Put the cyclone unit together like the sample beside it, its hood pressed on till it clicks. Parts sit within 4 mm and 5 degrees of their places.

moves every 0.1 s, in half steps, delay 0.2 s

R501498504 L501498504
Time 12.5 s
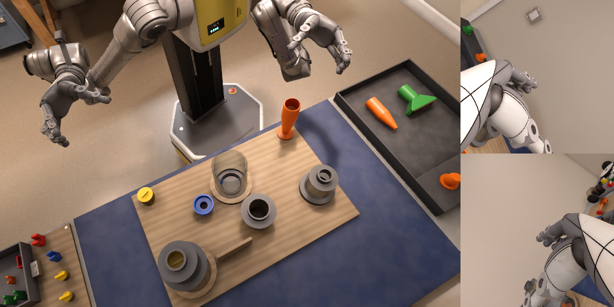C563 R417624338580489441441496419104t509490633i525612635m507613635r489613631e365704426 L545619375471489405406485530104t509510633i525388635m506387635r489387631e553704448

hold
Rr500489501
Rr499455493
Ri501500500r499438468
Rr500449443
Rr500478451
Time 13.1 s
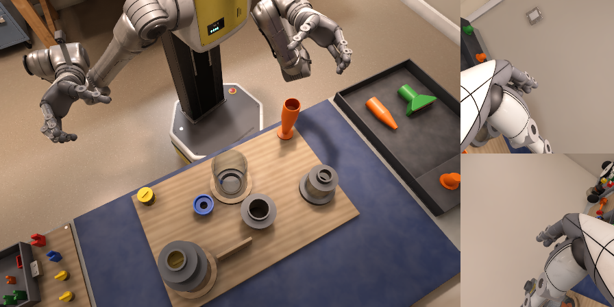C563 R417624338580489441441496419104t509490633i525612635m507613635r488579628e365704426 L545619375471489405406485530104t509510633i525388635m506387635r489387631e553704448

Rr501496475
hold
Rt500502501i500499500r501500498
R521500507499494506500t501506501i500496501m500496500 L517496508e529494508
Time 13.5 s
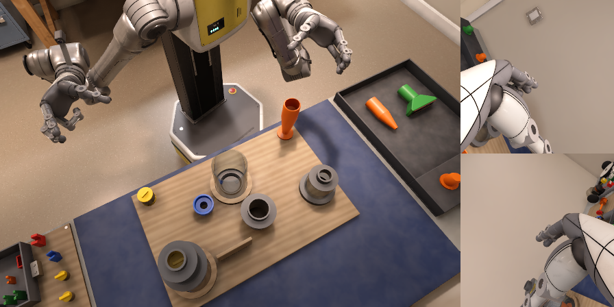C563 R417624338580489441441496419104t509490633i526612635m507613635r488543572e365704426 L545619375471489405406485530104t509510633i525388635m506387635r489387631e553704448

R556504515498486516500t501509501i500493500m500493500 L542492514e576484522
R584506521499480522500t502510500i500491500m500490500 L565490519e606476536
R592508522500476526500i500490500m500490500 L578490524e616472551
R589508520498474529500i500490500m500490500 L580490526e599478557
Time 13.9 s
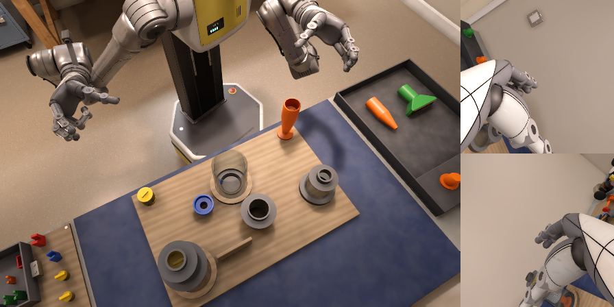C563 R425625339585495447447492416094t510497634i526605636m506607635r489543571e364702425 L551618376472489405406485530104t509510633i525388635m506387635r489387631e560703450

R585508519498474529500t500502499i500495500m500495500e461438463 L576494526e566490554
R581508519498474529500t501503500i500496500m500495500e436396474 L565502521e526510543
R579508520500474528500t501505500e435378470 L551510517e503522534
R579508520500472528500i500499500e461394447 L532512512
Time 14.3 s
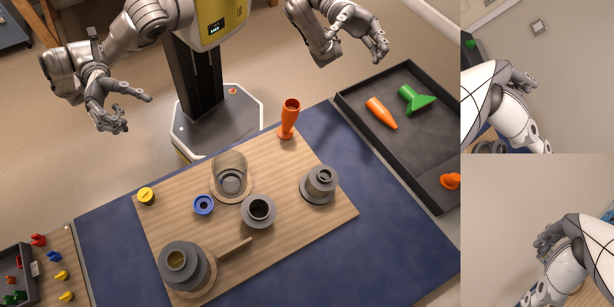C563 R445628344592513463466481408077t511503634i526595636m506597635r489543571e358693417 L568617381471489405406485530104t509510633i525388635m506387635r489387631e581699462

R579508518498474529500t500506500i500497500m500497500e484414427
R579506516498474529500t501515500i499492500m500492499r500501497
R577506518498474529500t500499500i500501500m500501500r500501500
R577506518498474529500t499495500m500503500r500500501
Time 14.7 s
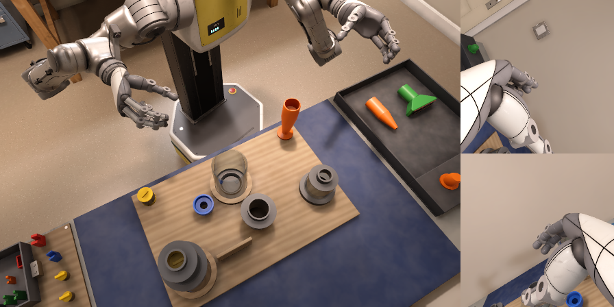C563 R462631348593533481489476404066t512510634i526592636m506592635r489543571e349671406 L573619382471489405406485530104t509510633i525388635m506387635r489387631e582702467

R577506520500474528500t499493500
R577506518500474528500
R577506518498474529500e541382428
R577506518498476527500e548372437 L501498504
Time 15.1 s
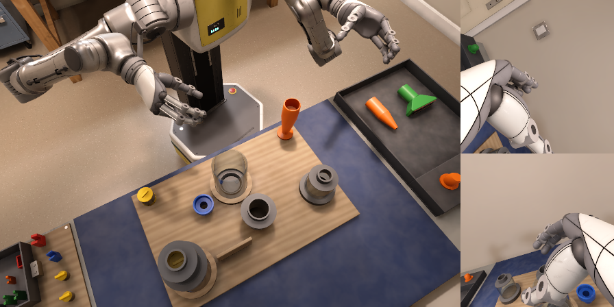C563 R479634352586552499514476404069t512509634i526594636m506593635r489543571e352651388 L573619382472489405406485530104t509510633i525388635m506387635r489387631e581702467

R579506520498476527500
R584508521498474527500
R585508519498474527500
R585510519498474529500
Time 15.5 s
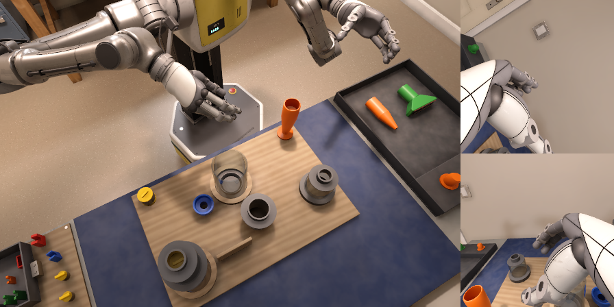C563 R495637356571569513537480409069t512509634i526594636m506593635r489543571e362624373 L573619382472489405406485530104t509510633i525388635m506387635r489387631e581702467

R588510521498474529500
R592512524500476526500
R596514525500476526500e635412482
R590518524499476522500
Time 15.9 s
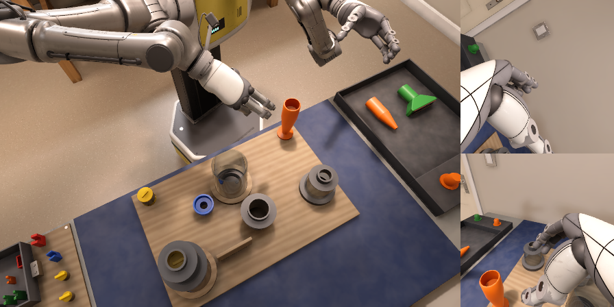C563 R513641360551582525557489418069t512508634i526594636m506593635r489543571e384594366 L573619382472489405406485530104t509510633i525388635m506387635r489387631e581702467

R578522522498480518500
R551516515499488510500
R521504509
hold
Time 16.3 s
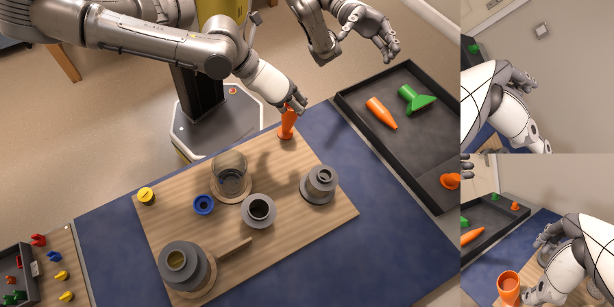C563 R531646364531590531570500429069t512508634i526594636m506593635r489543571e410579363 L573619382472489405406484530104t509510633i525388635m506387635r489387631e581702466

R496496503500500498500
hold
hold
hold
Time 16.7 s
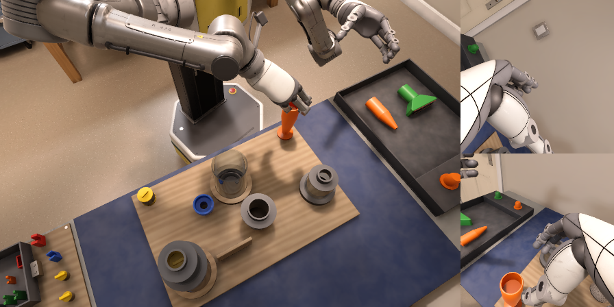C563 R532646365531590531571500429069t512508634i526594636m506593635r489543571e414578363 L573619382471489405406485530104t509510633i525388635m506387635r489387631e581702467

L501498504
R499496504 L501496506
hold
R501496504
hold
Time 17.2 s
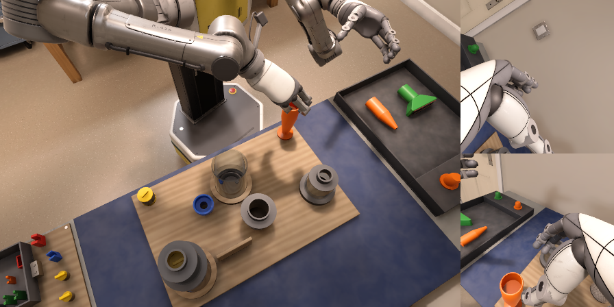C563 R532646365531590531571500429069t512508634i526594636m506593635r489543571e414579363 L573619383471489405406485530104t509510633i525388635m506387635r489387631e582702467

hold
R505530520498500500500t500502500i500499500m500498500
R511562535t501505500i500496500m500495500
R517574538498500502500e563482502
R518570532t501504500i500496500m500495500e564494495
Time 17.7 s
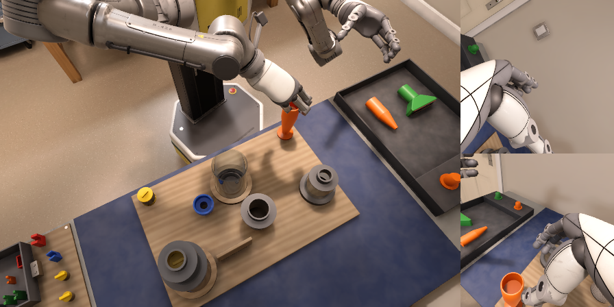C563 R532648366531590531571500429069t512509634i526594636m506593635r489543571e416578363 L573619383471489405406485530104t509510633i525388635m506387635r489387631e582701467

R515552524t501504500i500496500m500496500e549510487
R508532517t500499500i500500499m501500500e528520480
R503514508t500505500i500497500m500498500r500500499e512516486
Rt500501500i500499500m500499500r500500501e505508493
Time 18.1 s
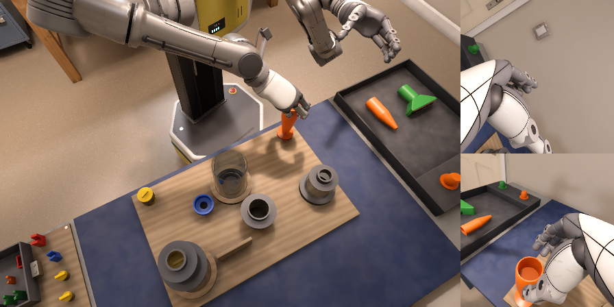C563 R536663373530590531571500429057t513514634i526588636m506587635r489543571e427576362 L574619383472489405406484530104t509510633i525388635m506387635r489387631e582701467

Rt500503500i500498500m500498500r500500501
Rt500509499i500495500m500495499r500500498
Rt500502500i500497500m500497500r500500499
Rt501503500i500495500m500496500
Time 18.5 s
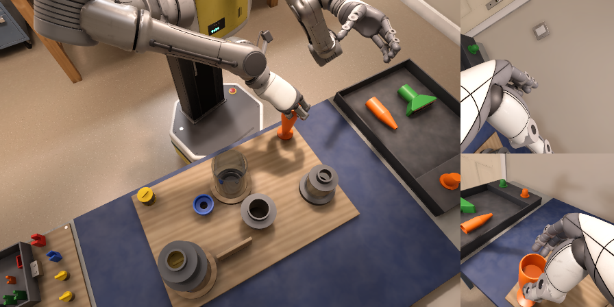C563 R536665373530590531571500429053t513517634i525586635m507585635r489543572e428578360 L573619383471489405406485530104t509510633i525388635m506387635r489387631e582701467

Rt500498500i500495500m500496500r500500501
Ri500495500m500496500
Ri500495500m500501500
Rt500506500i500499500m500499500
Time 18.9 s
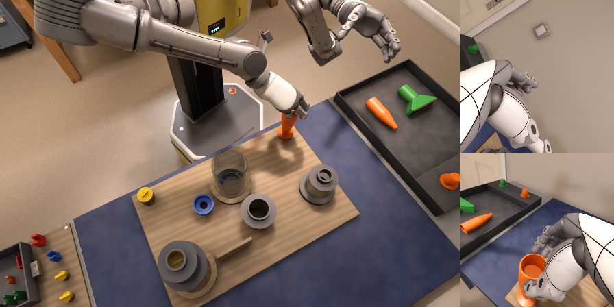C563 R537665373530590530571500429044t514520634i526581635m507581635r489543571e428578360 L574619383471489405406485530104t509510633i525388635m506387635r489387631e582701467

Rt501514498i500497499m500496499r500500498
Rt502519496i499494498m500492498r500500497
Rt501517496i499492498r500500497
Rt501516497i499490499m500491498r500500497
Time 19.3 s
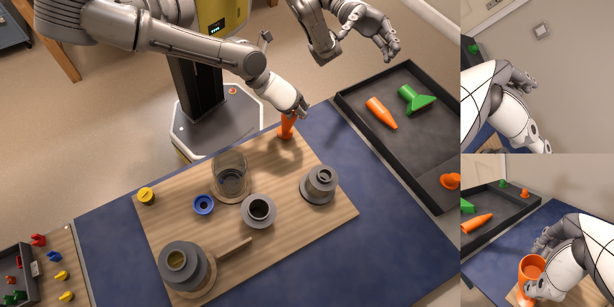C563 R537665373530590530571500429042t514521634i526579635m507580635r489543571e428578360 L574619383471489405406485530104t509510633i525388635m506387635r489387631e582701467

Rt501516497r500500497
Rt501516497r500500497
Rt501517497r500501497
Rt501517497i498491498r500501497
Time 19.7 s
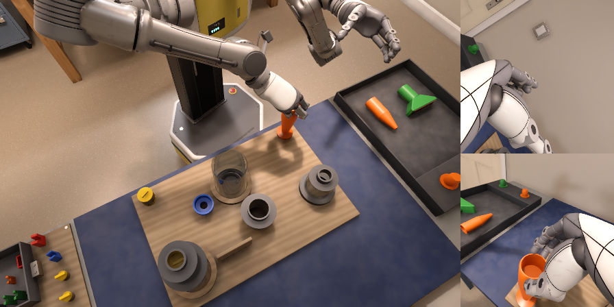C563 R537664373530590530571500429041t514522634i526579636m507579635r489544566e428578361 L574619383471489405406485530104t509510633i525388635m506387635r489387631e582701467

Rt501517497r500501497
Rt501512498i499494499m500494499
R499500504t501512498r500501498
R499502504t501512498
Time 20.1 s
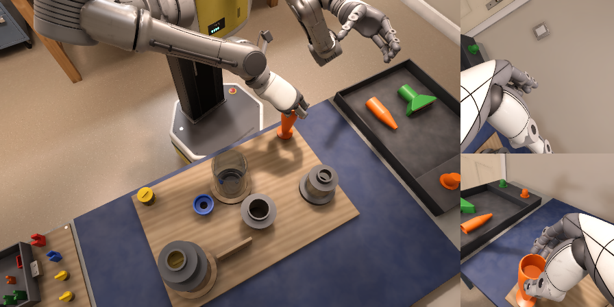C563 R537664373530590530571500429041t514522634i526578636m507579635r489545562e428578360 L574619383471489405406485530104t509510633i525388635m506387635r489387631e582701467

Rt501512498m500494498r500502499
Rt501513498
Rt501515497i499493498m500493498
Rt501517497i499492498
R500488502500502500500t501518496m499492497
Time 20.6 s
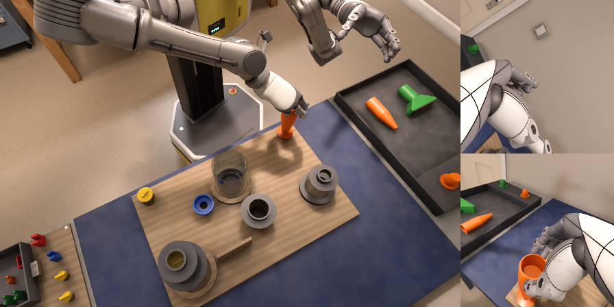C563 R536665373531590530571500429041t514522634i526578636m507579635r489547560e428578361 L573619383471489405406485530104t509510633i525388635m506387635r489387631e582701467

R500466502500504500500t501518497m499492498
R494438499500510500500t501517497
R483412492500520500500t501517497
R471402480500530502500t501517496e451484523
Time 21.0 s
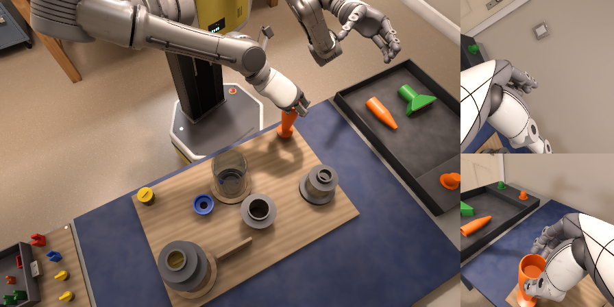C563 R536660373531590530569500428040t514522634i526578635m506579635r489547560e427577361 L574619383471489405406485530104t509510633i525388635m506387635r489387631e582701467

R459404467498534502500t501517496e444490520
R450416456498536502500t501517496
R440428447500538502500t501517496i498491498
R435440440500538502500t501517497
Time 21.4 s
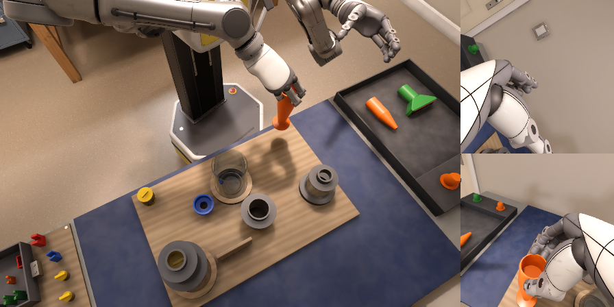C563 R530640367537590522551500414040t514522634i526578635m506579635r489547560e416574366 L574619383471489405406485530104t509510633i525388635m506387635r489387631e582701467

R431448437498538502500t501517497
R427458435498538502500t501517497
R424466432498538502500t501517496e456524502
R424474428498538502500t501517496e459528497
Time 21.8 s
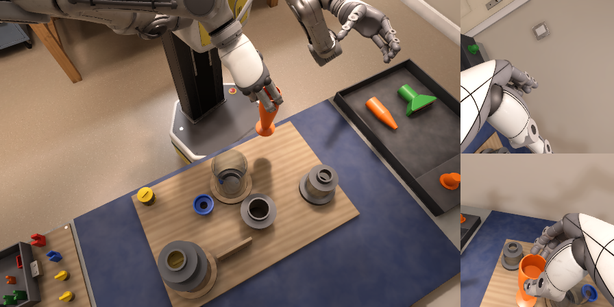C563 R515628353541591511525501403040t514522634i526578635m506579635r489547560e403575369 L573619383471489405406485530104t509510633i525388635m506387635r489387631e582701467

R422482428498536502500t501517496e463528497
R428492433499532504500t501517497e469526496
R442504447498524502500t500517497
R463510465498516502500t500517497
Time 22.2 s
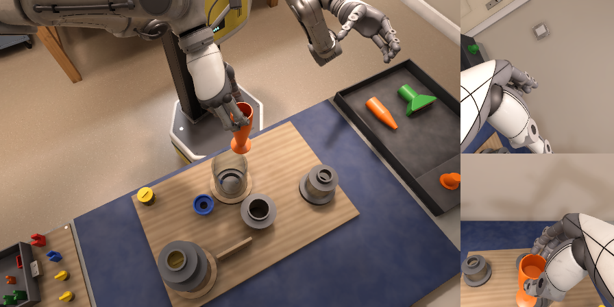C563 R499623337542591500499501400040t514522634i526578635m506579635r489547560e392582370 L573619383471489405406485530104t509510633i525388635m506387635r489387631e582701467

R482506484498508502500t500517496m501492497
Rt500517496
Rt500517497i499492499
Rt500517497m500492498
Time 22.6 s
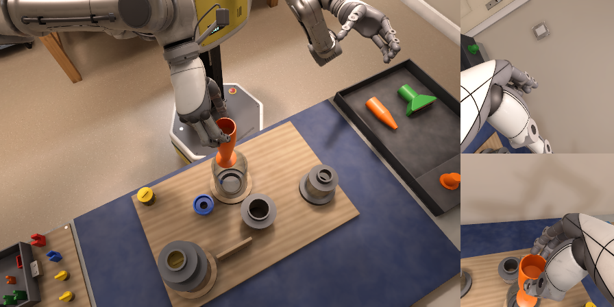C563 R492625330541591496490500401040t514522634i526578635m507579635r489547560e388586369 L573619383471489405406485530104t509510633i525388635m506387635r489387631e582701467

Rt500517497
Rt500517496
R500496502t499511498i499494499m500494499
Rt499511498m500494498
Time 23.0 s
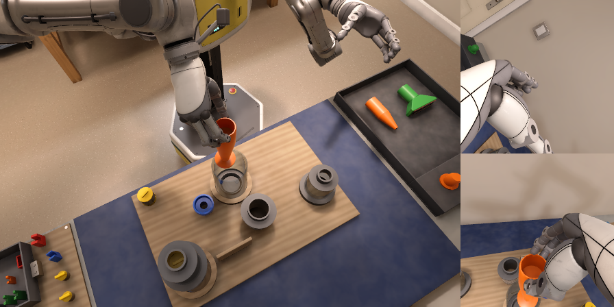C563 R492625330541591496489500401040t514522634i526578636m507579635r489547560e388586369 L573619383471489405406485530104t509510633i525388635m506387635r489387631e582701467

Rt499511498
Rt499512498
Rt500513498
R501502504t500515497i499492498m500492498
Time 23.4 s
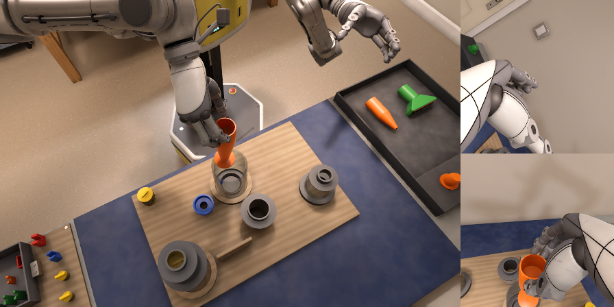C563 R492625330541591496489500401041t514522634i526578636m507579635r489547560e388586369 L573619383471489405406485530104t509510633i525388635m506387635r489387631e582701467

R502528502497500494500t500517496i499491498
R504556499495500491500t500517496
R502580500t500517497m500492498
R500592502t500517497
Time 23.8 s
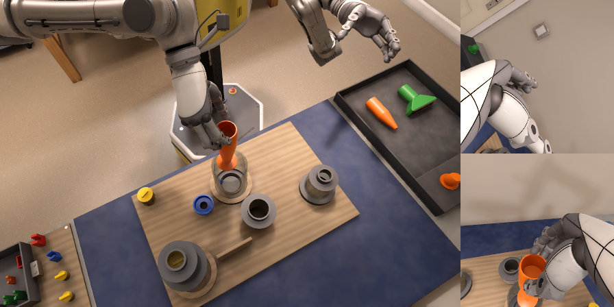C563 R493629330543590494489499401040t514522634i526578635m507579635r489547560e387587369 L574619383471489405406485530104t509510633i525388635m506387635r489387631e582701467

R501598504500500498500t500517497
R501594506t500517496
R499578504t500517496
R499560504t500517496e520500487
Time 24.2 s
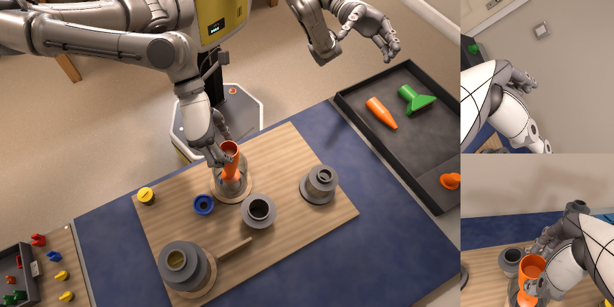C563 R493650329545589494489498401040t514522634i526578635m507579635r489547560e388589367 L574619383471489405406485530104t509510633i525388635m506387635r489387631e582701467

R499542504t500517496
R498530502t500517497
R500514502t500517497
Rt500517497
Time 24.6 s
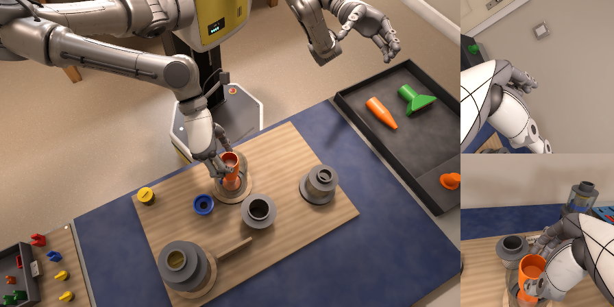C563 R493662330545589494489498401040t514522634i526578635m507579635r489547560e391589365 L573619383471489405406485530104t509510633i525388635m506387635r489387631e582701467

R499498504t500517496
Rt500514497i498493499m500493498
Rt499509499i499496500m500496499
Rt500503500i500499500m500498500
Rt500499500i500500499m500501500
hold
Ri500501500m500501500
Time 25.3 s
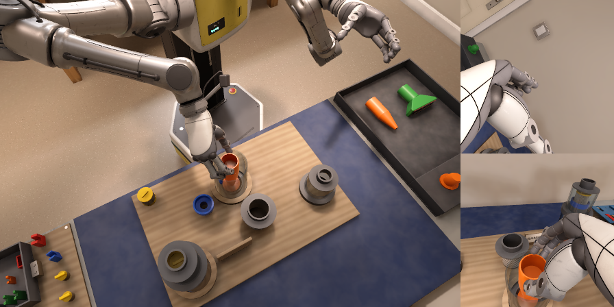C563 R493664330545589494489498401043t514521634i526579635m507580635r489547560e392589364 L573619383471489405406485530104t509510633i525388635m506387635r489387631e582701467

Rt500499500m500501500
Rt500497500i500503500m500503500
Rt499494500i500507500m500506500r500499503
Rr500497507
Rr500497507
Rt500499500i499501500r500498506
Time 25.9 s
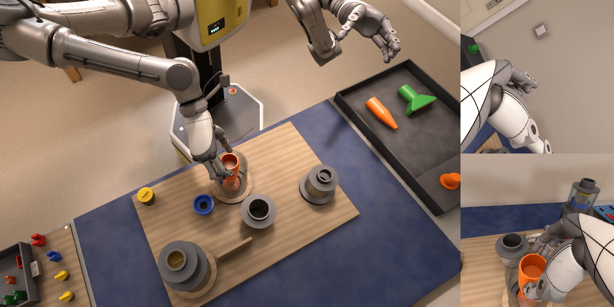C563 R493664330545589494489498401053t513516634i526585635m507585635r489546562e392589364 L573619383471489405406485530104t509510633i525388635m506387635r489387631e582701467

Rr500499504
R500492502r500500503
R498466500500502502500
R497440496t500499500i500502500m500502500
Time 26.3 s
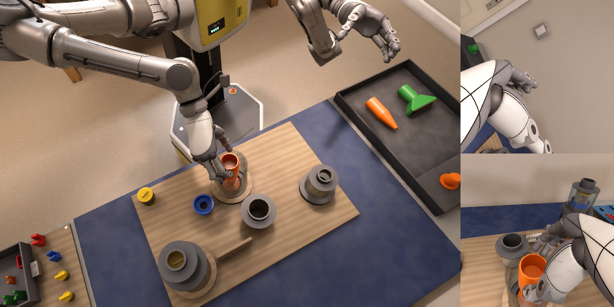C563 R493664330545589494489498401057t513514634i525587635m507587635r489543570e392589364 L573619383471489405406485530104t509510633i525388635m506387635r489387631e582701467

R512440470501504506500t499496500i500505500m500506500
R530456441501508510500t499492500i500508500m500509500
R544484425504510514500t498490500i500510500m500510500
R548510425504512514500m500507500e601466482
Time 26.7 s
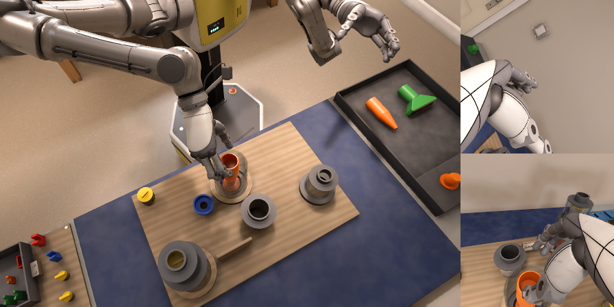C563 R494653325542591493487499401063t512511634i525591635m507591635r489544571e391587365 L573619383471489405406485530104t509510633i525388635m506387635r489387631e582701467

R546536435502512512500
R542552450501510510500
R532556469501508508500
R522550485501506506500
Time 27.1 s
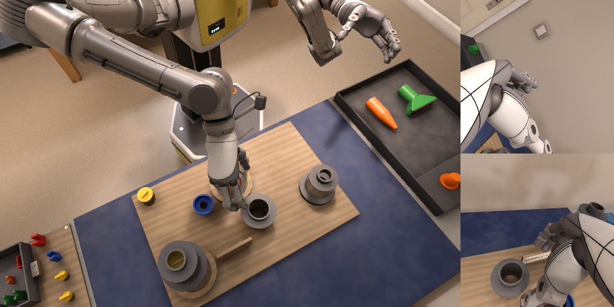C563 R504658309532595493479500402080t511503634i525599635m507599635r489544571e412579362 L574619382472489405406485530104t509510633i525388635m506387635r489387631e582701467

R510530497
R502508502498502500500
hold
hold
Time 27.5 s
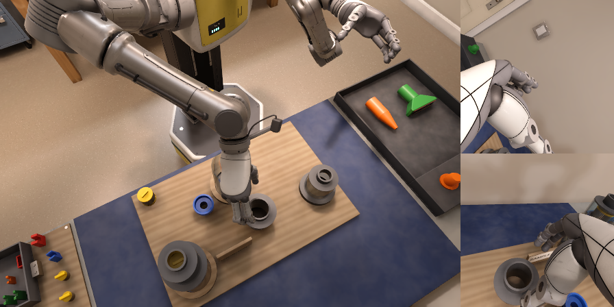C563 R508667306528596493475501403081t511503634i525599635m507599635r489544571e425580360 L574619383472489405406485530104t509510633i525388635m506387635r489387631e582701467

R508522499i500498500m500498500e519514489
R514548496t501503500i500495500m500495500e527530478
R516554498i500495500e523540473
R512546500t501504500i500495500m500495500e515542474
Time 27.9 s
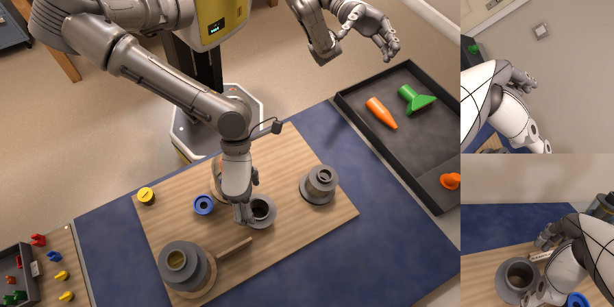C563 R509670305528596493475500403079t511503634i525598635m507598635r489544571e427580359 L573619383471489405406485530104t509510633i525388635m506387635r489387631e582701467

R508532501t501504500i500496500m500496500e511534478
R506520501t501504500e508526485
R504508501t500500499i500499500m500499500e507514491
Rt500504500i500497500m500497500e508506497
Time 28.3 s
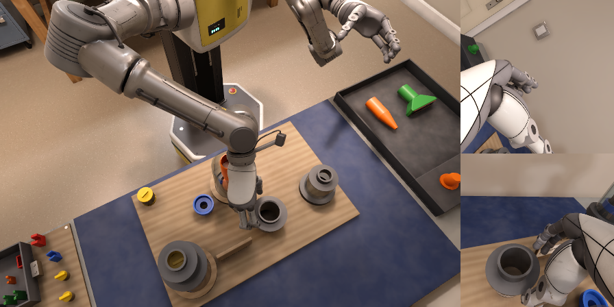C563 R511679304528596493475500403068t512508634i525592635m507592635r489544571e430588354 L573619383471489405406485530104t509510633i525388635m506387635r489387631e582701467

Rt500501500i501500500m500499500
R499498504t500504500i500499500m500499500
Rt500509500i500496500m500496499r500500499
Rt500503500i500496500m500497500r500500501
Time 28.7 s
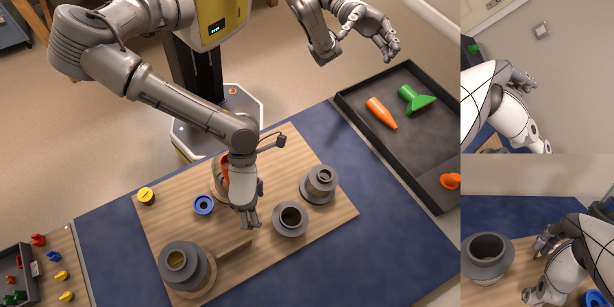C563 R512680304528596493475500403064t512510634i526590635m507590635r489544571e430590353 L573619383471489405406485530104t509510633i525388635m506387635r489387631e582701467

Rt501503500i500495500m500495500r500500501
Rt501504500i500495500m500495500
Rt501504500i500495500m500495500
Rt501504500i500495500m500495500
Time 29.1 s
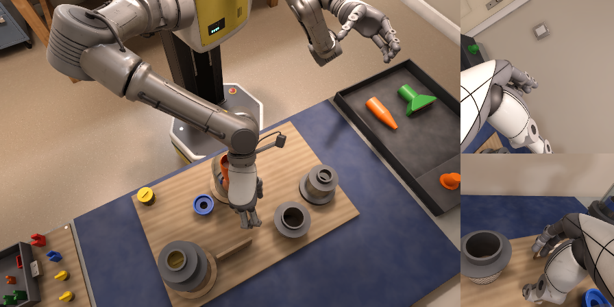C563 R511680304528596493475500403053t513516634i526585635m507585635r489544572e430590353 L573619383471489405406485530104t509510633i525388635m506387635r489387631e582701467

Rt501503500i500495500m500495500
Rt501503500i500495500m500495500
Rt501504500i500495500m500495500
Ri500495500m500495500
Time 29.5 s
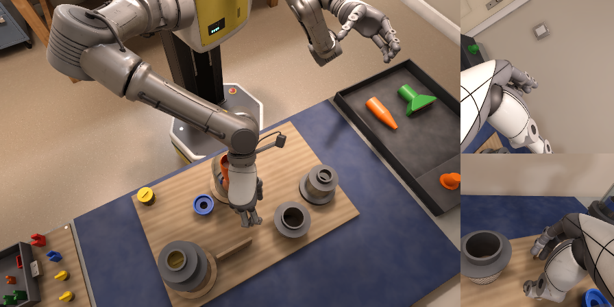C563 R511680304528596493475500403042t514521634i526578635m507579635r489544572e430590353 L573619383471489405406485530104t509510633i525388635m506387635r489387631e582701467

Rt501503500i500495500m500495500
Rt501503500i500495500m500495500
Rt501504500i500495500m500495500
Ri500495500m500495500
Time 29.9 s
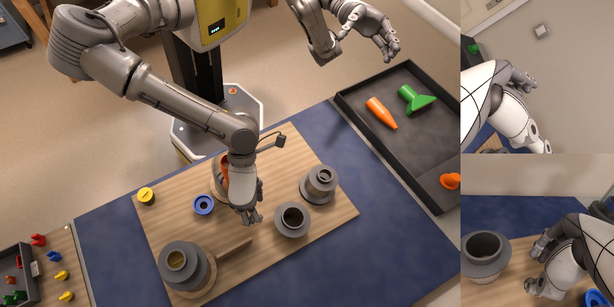C563 R511680304528596493475500403031t514525634i526572635m507572635r489544572e430590353 L573619383471489405406485530104t509510633i525388635m506387635r489387631e582701467

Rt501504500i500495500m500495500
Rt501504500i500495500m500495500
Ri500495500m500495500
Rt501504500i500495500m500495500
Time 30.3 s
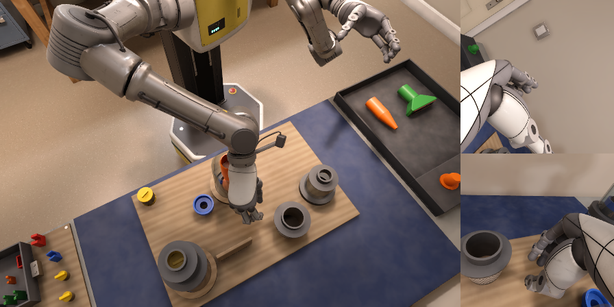C563 R511680304528596493475500403020t515529634i526565636m507566635r489544572e430590353 L573619383471489405406485530104t509510633i525388635m506387635r489387631e582701467

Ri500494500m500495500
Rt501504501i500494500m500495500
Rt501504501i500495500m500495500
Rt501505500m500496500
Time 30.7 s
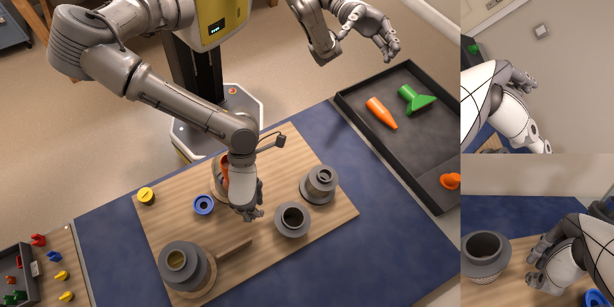C563 R511680304528596493475500403010t516533634i526559636m507559635r489544572e430590353 L573619383471489405406485530104t509510633i525388635m506387635r489387631e582701467

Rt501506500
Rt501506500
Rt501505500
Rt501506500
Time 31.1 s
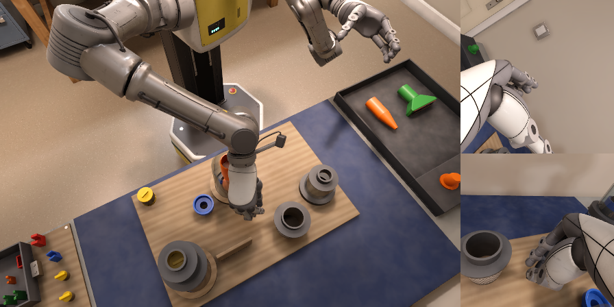C563 R511680304528596493475500403000t517540635i526555636m507555635r489544572e430590353 L573619383471489405406485530104t509510633i525388635m506387635r489387631e582701467

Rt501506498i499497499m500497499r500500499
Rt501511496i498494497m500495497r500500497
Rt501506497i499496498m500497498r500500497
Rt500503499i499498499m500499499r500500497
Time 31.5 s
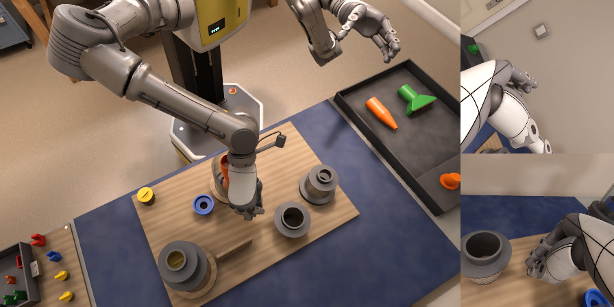C563 R511680304528596493475500403000t517544634i526555636m507554635r489544571e430590353 L573619383471489405406485530104t509510633i525388635m506387635r489387631e582701467

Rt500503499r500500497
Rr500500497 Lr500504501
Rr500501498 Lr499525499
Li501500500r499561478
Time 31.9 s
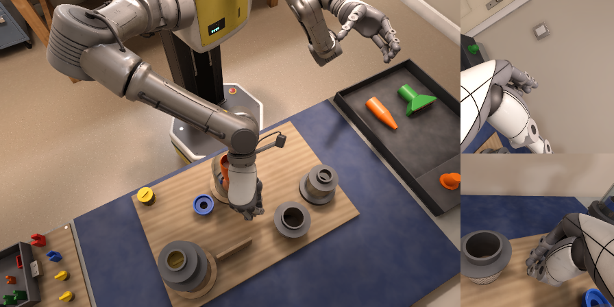C563 R511680304528596493475500403000t518544634i525555635m507554635r489544567e430590353 L573619383471489405406485530104t509510633i525388635m506387635r489387631e582701467

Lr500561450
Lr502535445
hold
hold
